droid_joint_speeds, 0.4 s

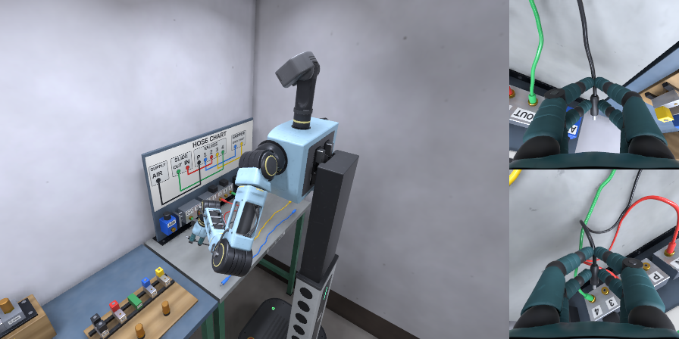R joints -19 10 -24 120 3 -74 -37, 362 -94 108, 37 20 -91, 39 85 35, 0, tips 19 -8 132, 19 7 132, -19 12 131, -19 -11 131. L joints -19 42 -21 124 13 -70 -23, 364 250 105, 39 3 -92, -43 89 -16, 0, tips 19 7 132, 19 -7 132, -19 -11 130, -19 12 130. Torso joints 926. Base. Camera -306 810 892, 50 -74 -45, -82 -58 4

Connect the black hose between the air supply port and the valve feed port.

[1.04, -0.41, -0.14, -1.25, 0.68, -0.42, -0.68, 1.00, 0.000, 0.000, 0.000, 0.000, 0.000, 0.000, 0.000, 0.000, 0.000, 0.000, 0.000, 0.000, 1.16, -0.27, -0.41, -1.02, 0.84, -0.74, -1.20, 1.00, 0.000, 0.000, 0.000, 0.000, 0.000, 0.000, 0.000, 0.000, 0.000, 0.000, 0.000, 0.000, 0.000, 0.000, 0.000, 0.000]
